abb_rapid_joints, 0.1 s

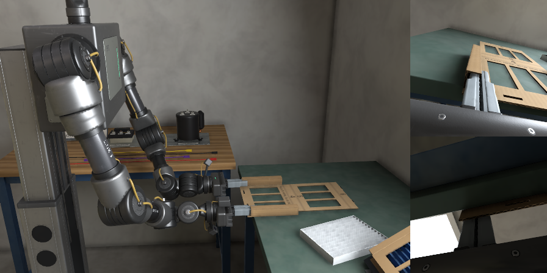R joints 14 3 -72 61 69 -4 -149, 546 -92 15, 100 -4 1, 4 100 0, 2. L joints 19 9 -85 62 73 -12 -142, 549 109 15, 100 -2 1, -2 -100 0, 2. Torso joints 843. Base. Camera 339 -1095 602, 5 95 -31, 100 -6 -2
T_ROB_R: MoveAbsJ [13.6,3.4,-71.7,60.6,68.8,-3.6,-149.0], vmax, fine, tool0;
T_ROB_R: g_MoveTo 1.8;
T_ROB_L: MoveAbsJ [19.0,9.1,-84.7,61.7,72.9,-11.6,-141.6], vmax, fine, tool0;
T_ROB_L: g_MoveTo 1.8;
Set_torso [843.5];
Set_base [0.0,0.0,0.0];

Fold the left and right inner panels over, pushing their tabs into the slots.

T_ROB_R: MoveAbsJ [13.6,3.5,-71.8,60.9,68.4,-3.7,-149.0], vmax, fine, tool0;
T_ROB_R: g_MoveTo 0.3;
T_ROB_L: MoveAbsJ [18.9,9.1,-84.6,61.6,72.2,-11.8,-141.3], vmax, fine, tool0;
T_ROB_L: g_MoveTo 0.3;
